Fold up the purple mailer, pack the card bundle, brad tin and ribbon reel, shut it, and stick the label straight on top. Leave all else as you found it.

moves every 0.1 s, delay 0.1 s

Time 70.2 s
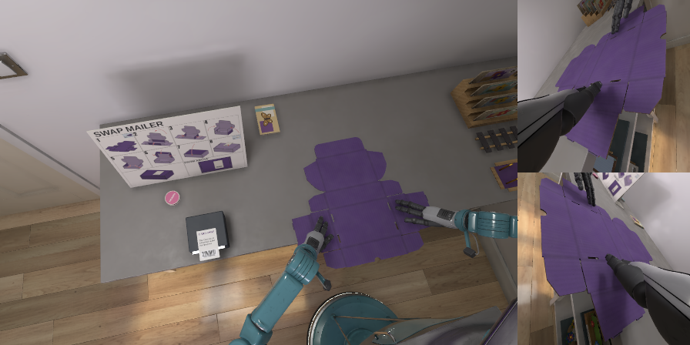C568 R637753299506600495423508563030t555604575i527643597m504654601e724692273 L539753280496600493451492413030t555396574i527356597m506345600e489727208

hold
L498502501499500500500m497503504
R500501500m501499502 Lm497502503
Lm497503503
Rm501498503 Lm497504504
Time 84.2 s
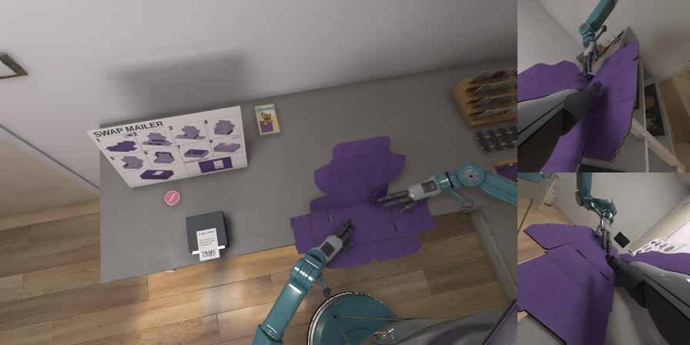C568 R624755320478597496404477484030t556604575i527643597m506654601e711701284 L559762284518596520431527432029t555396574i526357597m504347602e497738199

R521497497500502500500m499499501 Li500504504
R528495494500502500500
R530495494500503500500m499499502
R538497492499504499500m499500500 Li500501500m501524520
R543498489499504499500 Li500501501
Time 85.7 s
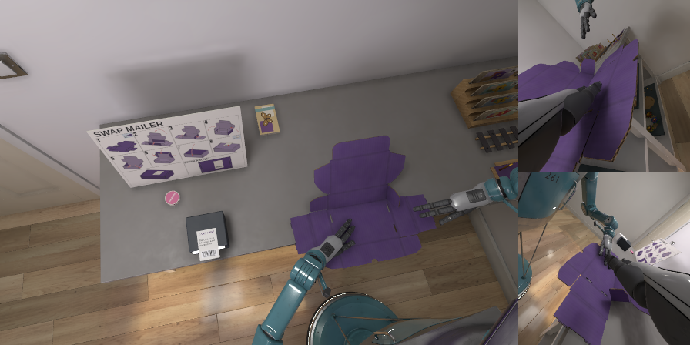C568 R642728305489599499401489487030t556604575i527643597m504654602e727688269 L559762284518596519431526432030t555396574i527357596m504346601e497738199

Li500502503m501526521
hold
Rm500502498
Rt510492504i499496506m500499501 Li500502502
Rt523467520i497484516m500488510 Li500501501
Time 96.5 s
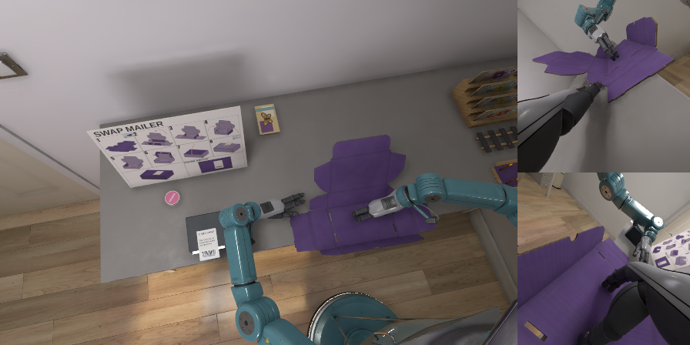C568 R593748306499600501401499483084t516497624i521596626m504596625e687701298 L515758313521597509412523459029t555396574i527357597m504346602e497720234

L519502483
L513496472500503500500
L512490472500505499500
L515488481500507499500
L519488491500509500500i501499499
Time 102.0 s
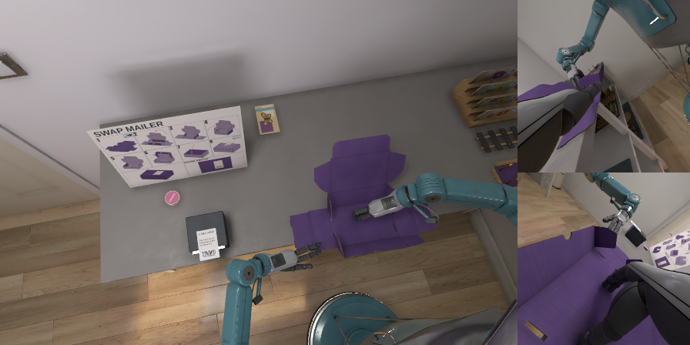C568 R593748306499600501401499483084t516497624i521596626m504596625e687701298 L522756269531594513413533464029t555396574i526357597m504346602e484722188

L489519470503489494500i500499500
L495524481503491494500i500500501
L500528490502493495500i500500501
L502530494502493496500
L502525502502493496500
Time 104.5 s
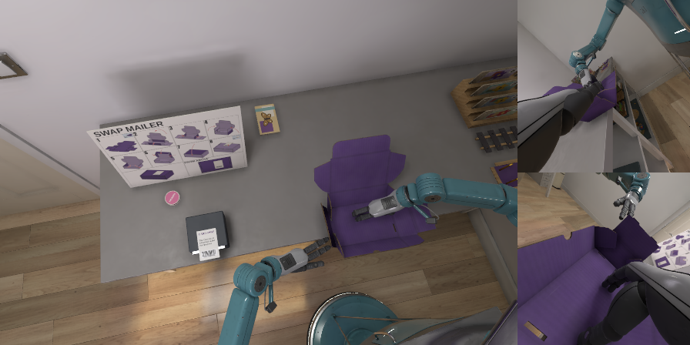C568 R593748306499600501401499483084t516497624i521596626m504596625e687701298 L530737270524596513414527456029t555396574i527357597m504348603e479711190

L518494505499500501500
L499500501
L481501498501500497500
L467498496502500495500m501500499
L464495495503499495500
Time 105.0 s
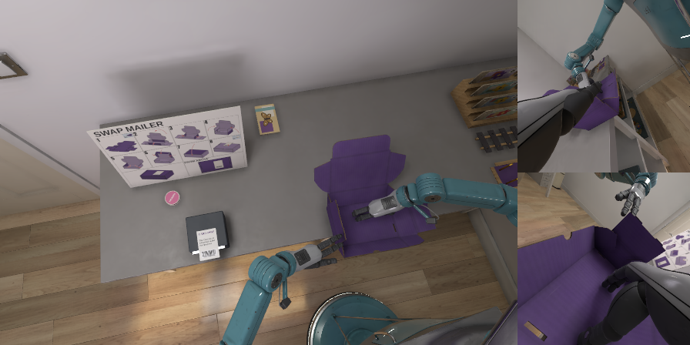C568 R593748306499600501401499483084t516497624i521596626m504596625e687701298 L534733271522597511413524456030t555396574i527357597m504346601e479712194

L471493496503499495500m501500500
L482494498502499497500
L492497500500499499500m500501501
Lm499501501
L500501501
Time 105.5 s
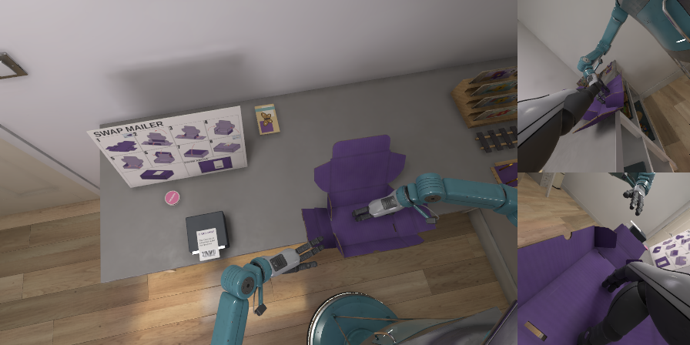C568 R593748306499600501401499483084t516497624i521596626m504596625e687701298 L522730269528595515416532456030t555396574i527357597m505346601e477707186

L500501501500500500500
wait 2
Lt502501501i500501501m500500501
Lt516514508i499507508m500505505
Lt523541526i497517516m500517514
Lt506570541i496526520m500534520
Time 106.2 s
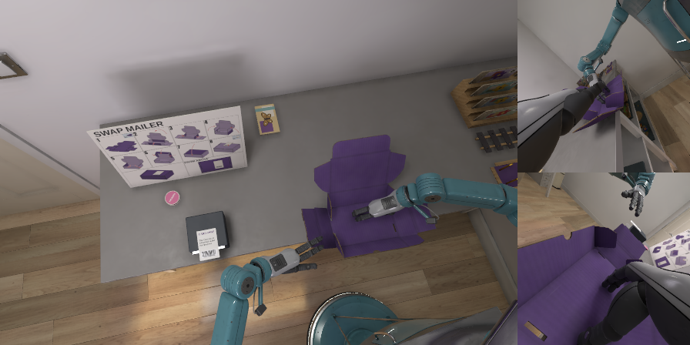C568 R593748306499600501401499483084t516497624i521596626m504596625e687701298 L522730269528595515416532456031t560399577i526358600m504347603e477707186

Lt466588543i496525517m500531516
Lt445576525m500528509
Lt455548508i499512506m500516504
Lt473524497
hold
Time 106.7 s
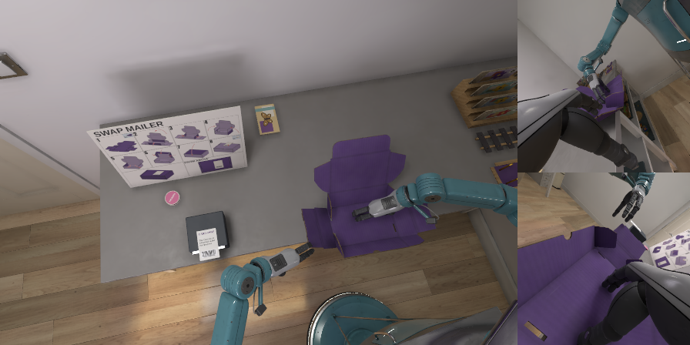C568 R593748306499600501401499483084t516497624i521596626m504596625e687701298 L522730269528595515416532456096t528502626i522389622m504391625e477707186

Lt493504499m500501500
R503511499 L500499501
R503506499e500506495 L500494500e502498500
R503497499500500499500e499504490 L500487500e505496500
R502486499e497497488 L500479499e507493502
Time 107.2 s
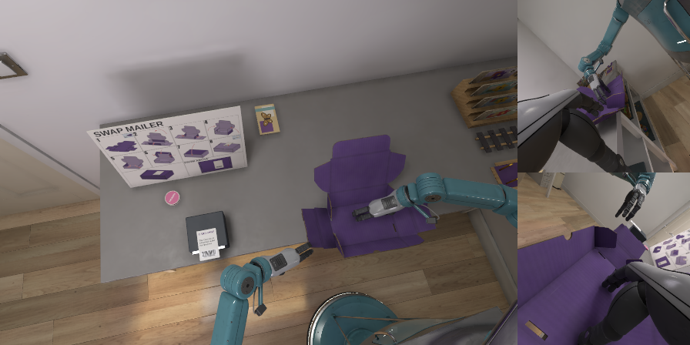C568 R593748306499600500401499483083t515498624i521596626m503597625e687702297 L522728270528595515416532456096t515512623i521394624m504394626e478707186

R501475499t500499500i500501500m501500500e495490490 L500474499501500500500e507490503
R500473500e495487491 L500474500e506489504
R500477500e496486492 L500478501e506488504
R500479500e496485492 L500479500e505486503
R500481500e496485492 L500480500e505486502
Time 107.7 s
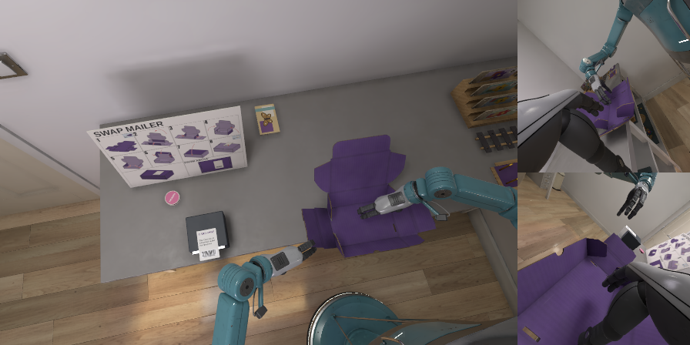C568 R594737306500600501401500483084t515497624i521597626m504597625e685697292 L522716269528595516416532456096t515512623i521394624m504394626e481701187

R500481500e496485492 L500481500e505486503
R500481501e496486492 L500482501e505486503
R500481501e495487492 L500481500499500500500e505485503
R500483500e494488491 L500483500e506486503
R500488500e495489490 L500488501e507487501
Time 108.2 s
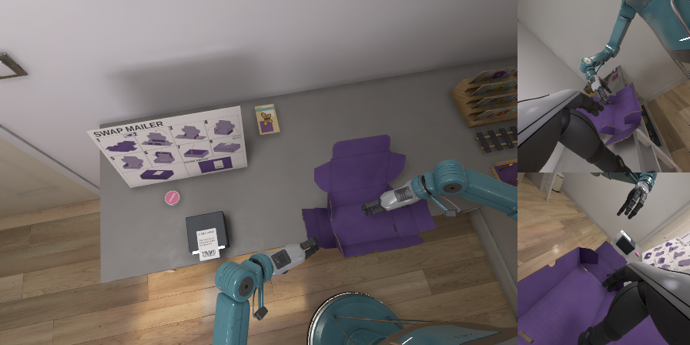C568 R594726306500600501401500483084t515497624i521597626m504597625e683689288 L522705269528595516416532456096t515512623i521394624m504394626e484693188

Re495497493 L500495501e506494501
R500500500499500500500
hold
hold
hold
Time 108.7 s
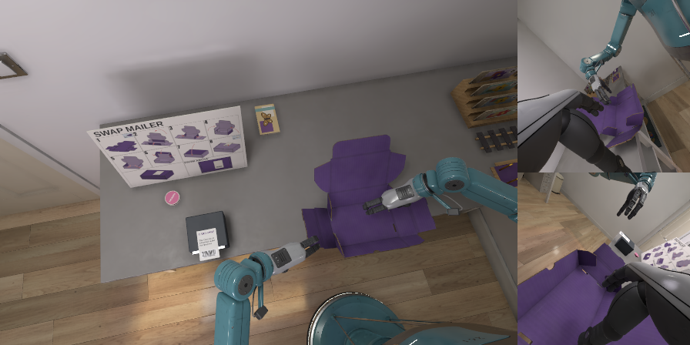C568 R594723306500600500401500483084t515497624i521597626m504597625e681688285 L522702270528595515416532456096t515512623i521394624m504394626e486690189

Rt500498500i500501500m500501500
Rt500493500i500506500m500507500
Rt500491499i500508499m500510500
Ri500506499
Ri500503499
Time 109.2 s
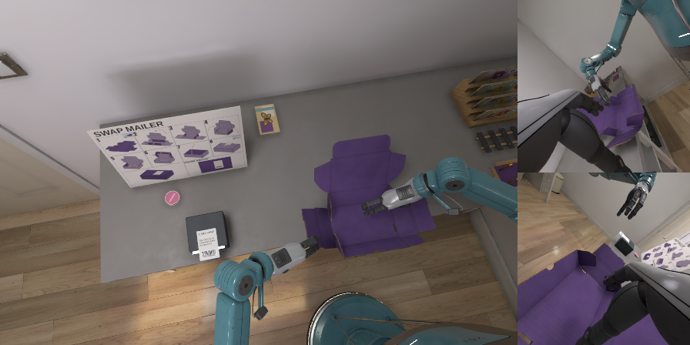C568 R594723306500600500401500483096t515489624i521604625m504605626e681687285 L522702270528595515416532456096t515512623i521394624m504394626e486690189

hold
R499501500
R497505502500499500500
R494512504
R489524507500498500500
R485534511500496500500
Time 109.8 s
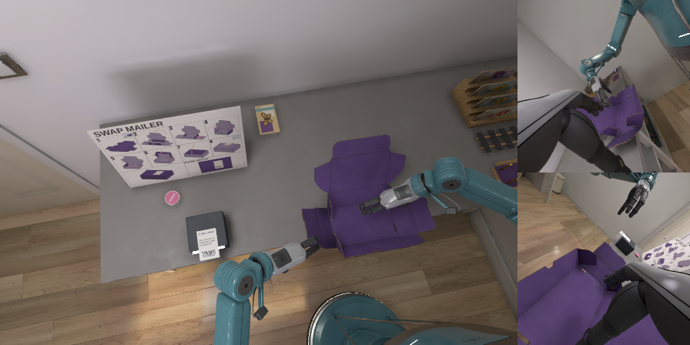C568 R593725307500600500402500482096t515488623i521606624m504607626e679688285 L522702270528595515416532456096t515512623i521394624m504394626e486690189

R483540512500495500500
R483540512501496500500
R487532509501497500500
R492522506
R497512503
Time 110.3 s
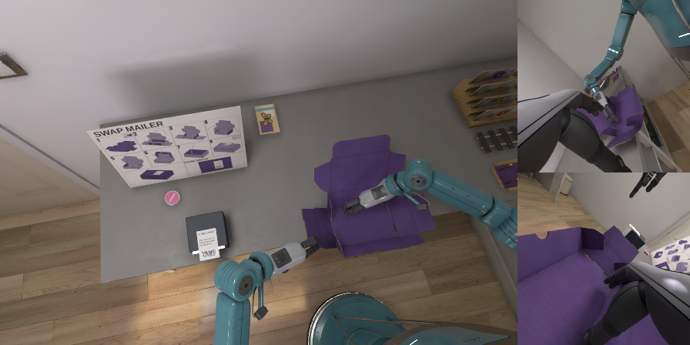C568 R585744313500600500403500475096t515488623i521606624m504607625e666693283 L522702270528595515416532456096t515512623i521394624m504394626e486690189

R499504501
hold
hold
hold
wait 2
R501499500
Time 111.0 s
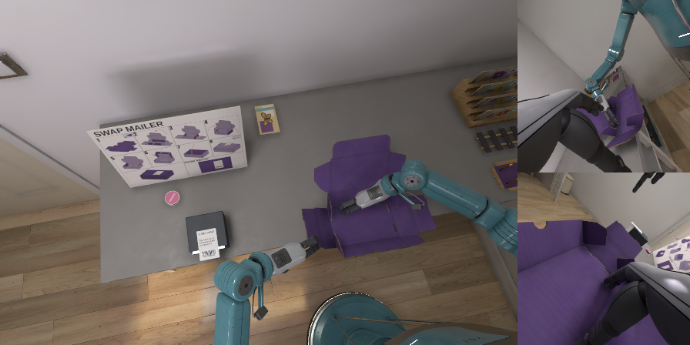C568 R584747314500600500403500475096t515488623i521606624m504607625e664694283 L522702270528595515416532456096t515512623i521394624m504394626e486690189

hold
hold
hold
R499500501
R499500502500499500500
R499500504
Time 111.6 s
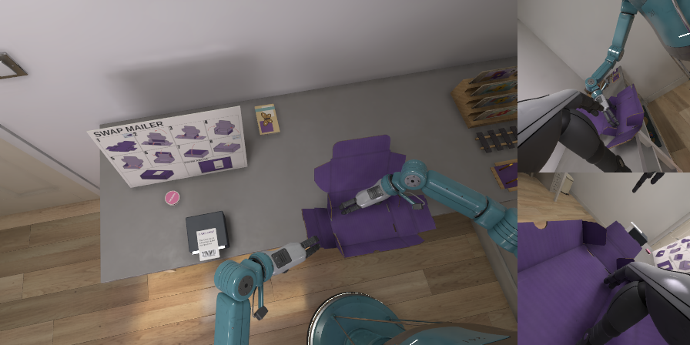C568 R584747314500600500403500475096t515488623i521606624m504607625e664694283 L522702270528595515416532456096t515512623i521394624m504394626e486690189

R498500505500498500500
R498500505
R498500505500499500500
R499500505500499500500
hold
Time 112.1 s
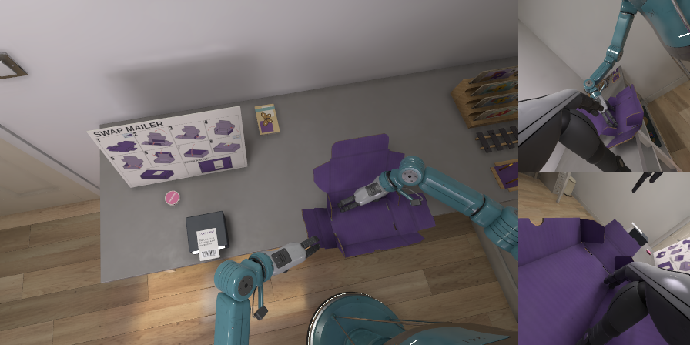C568 R583747317500600500404500473096t515488623i521606624m504607625e661693283 L522702270528595515416532456096t515512623i521394624m504394626e486690189

hold
R500500501
hold
hold
R503493496t500502501i500497501m500497500 L505502503500501501500t500495501i500506501m500503499
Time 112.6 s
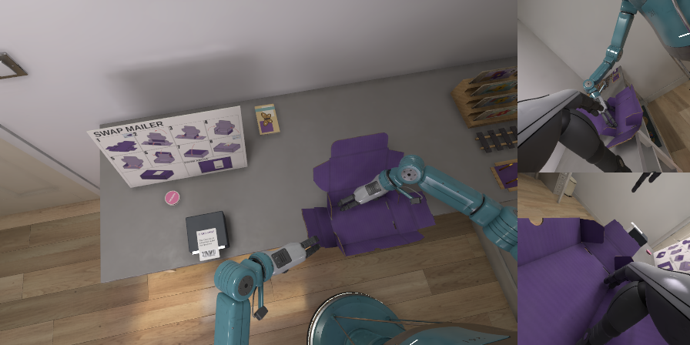C568 R583747317500600500404500472096t515488623i521606624m504607625e660692283 L522702270528595515416532456096t515512623i521394624m504394626e486690189

R508483492500502500500t500508501i500492501m500491500 L511503507500502503500t500489501i500512501m500509499
R514470486500504500500t500508502i500493502m500498500 L519505513501504505500t500485501i500515501m500512500
R519460482500505500500t500523504i500486503m500492500 L527506519501505507500i500512500m500513500
R524458482498508500500t500503501i500497500m500497500 L534509524501506509500i500505500m500512500
R527461485495511501500m500496500 L538510527502507510500i500504500m500505500
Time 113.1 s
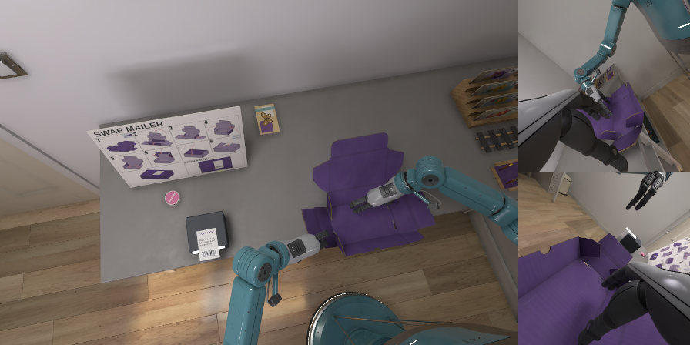C568 R589733311500600500402500478077t515504627i521593627m505599626e672691284 L531705276521597514411525462073t515498624i521411625m504408625e488692197

R530471493490516502500t500492497m500498500e536491498 L540510528502508510500m500504500
R531482502486520502500t500498498i500501499 L541511528502508510500t500498498
R533491508484523503500t500502500i500498500m500498500 L541512527502508510500t500496500i500506500m500505500
R534495510482525504500t500519502i500487501m500492500 L540513526502507510500t500499500i499500500m500501500
R535496511482526504500t499500500i500501500m500499500 L538517522501506508500t500499500i500499500
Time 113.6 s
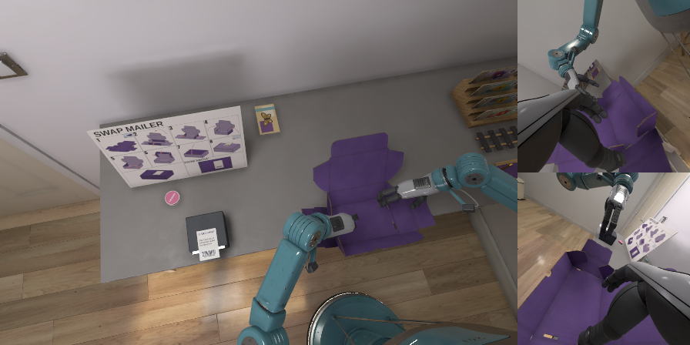C568 R606721309492598480401495514080t515499625i521594626m505595625e692688281 L553711291504599516403508476062t515493625i521416625m504415625e499694219

R535497512482526503500t500496499 L536522518501505506500
R532500512483526504500i500507499 L534528514501503504500
R529504512484526506500 L532532510501501502500
R523509512486526509500 L527534506
R517514513489527510500 L522534504
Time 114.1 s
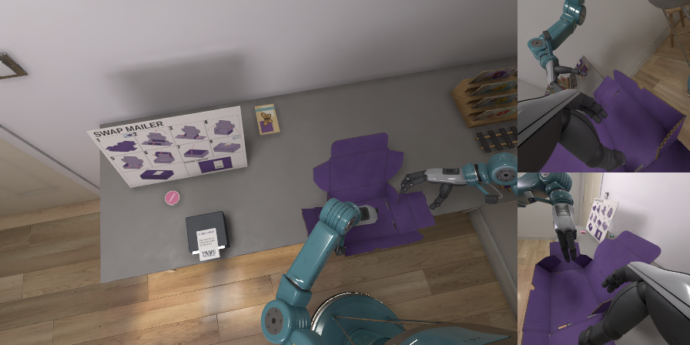C568 R622721314467586460420498561081t515499625i521595626m505595625e708688272 L571725299497599516402500482063t515492624i521414625m504414625e513697231

R513517513490528511500 L516530503
R512519512491528512500 L510527502
R511520512491528512500e514504481 L505523501
R510520512491527512500 L501521500
R508520511491527511500 L500520500
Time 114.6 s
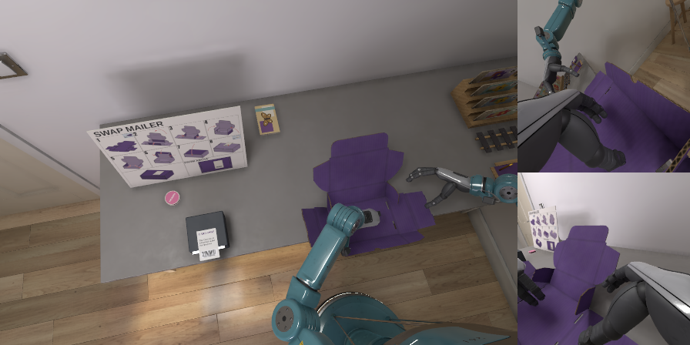C568 R628730322432568472462499592081t515499625i521595626m505595625e718690260 L577740300497599517402500482063t515492624i521414625m504414625e519703230

R505520510492526510500 L500520499
R494520506494521509500 L500518499
R484519502495515507500 L500515500
R481515499497508504500 L500512500
R481512498 L499513500i500498500
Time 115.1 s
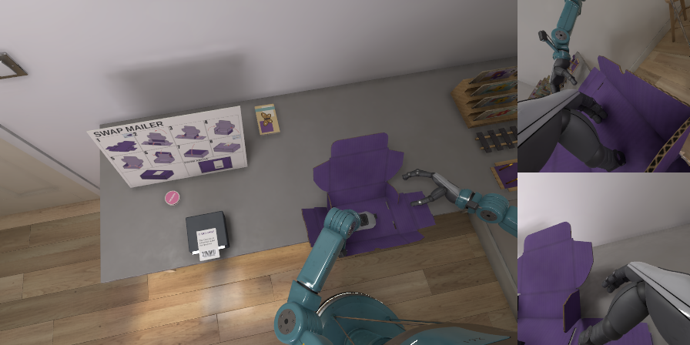C568 R624739325415553494497508600081t515499625i521595626m505595625e716699253 L578747300498598518402501482063t515493624i521415625m504414625e521706228

R474511497500501500500 L498514500
R466511495 Li500497500
R464510494 Li500496500
R468508495
R478504493504500500500 Li500495501
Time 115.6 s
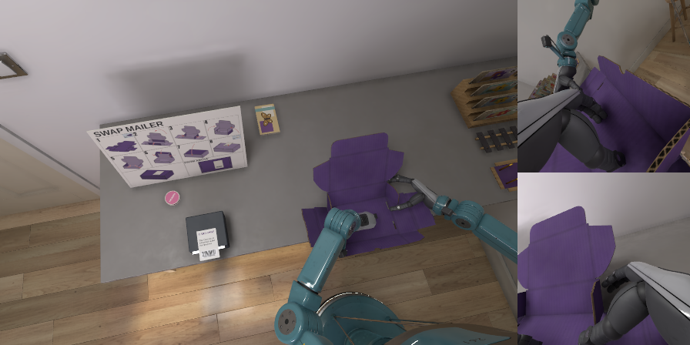C568 R611744323415552495499508600081t515499625i521595626m505595625e703712250 L578748300498598518402501482063t515493624i521416625m504414625e521706228

R489501489509500501500
R497498486512500502500
R501498485514500502500 Li500494501
R502500486515500503500
R501502488515500504500i501498500 Li500493500
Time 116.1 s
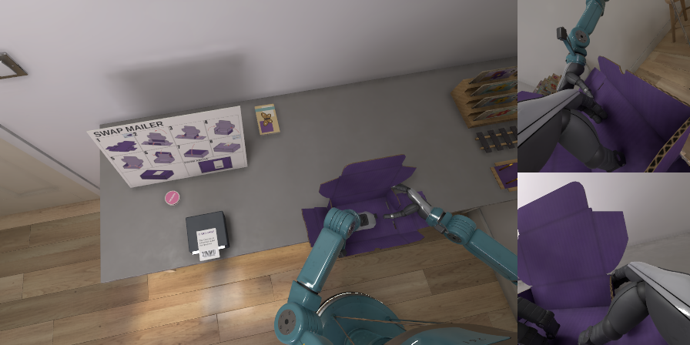C568 R605745317414551504499491600082t515499625i521596625m505595625e698719240 L578747300499598518402502482063t515493624i521416625m504414625e521706228

R500505495513500503500 Lt500499501
R499507500511499503500 Li500492500
R499509502510499503500
R499511503510500502500i501497501 L499512500
R499510502506500501500t494500500i501496501 L499504500i499492500
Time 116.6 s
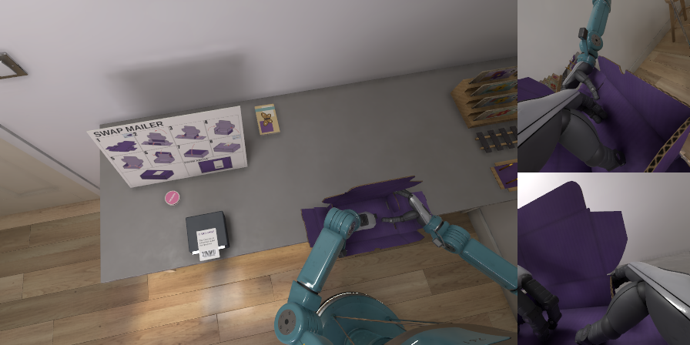C568 R605746315411542515500467594082t522498625i521597625m505595625e697720235 L578747300498598518402501482062t515492625i521415626m504414625e521706228

Rt490500500 L499494500i500491499
Rt488499500 L499485500500500501500t500500499i500499499
Rt486499499i499496501 L498476500t500492499i500511500m500503500
Rt484499499 L494466499500499500500t501483499i500517500m500506500
Rt482499499 L490457498499496499500t500501500i500501500m500499500
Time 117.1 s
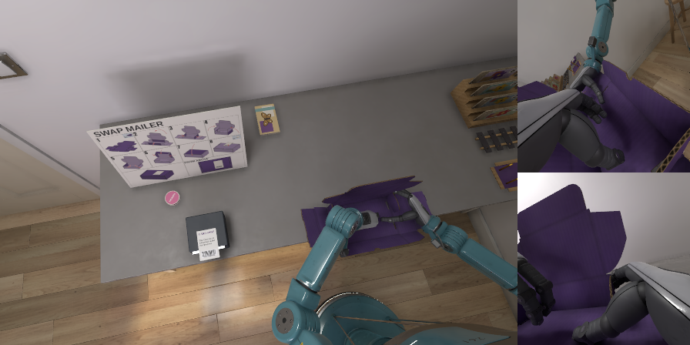C568 R605747315410540516500464593082t525499625i521596625m505595625e697721235 L577740299497598517402500482057t515488624i521416625m504416625e520704229

Rt481499499 L484457494497491496500t500508500
Rt479500499 L478462490496485494500
Rt478500498 L471470486494478492500
Rt477500498 L467476483493473490500
Rt476500497 L464480482493472489500
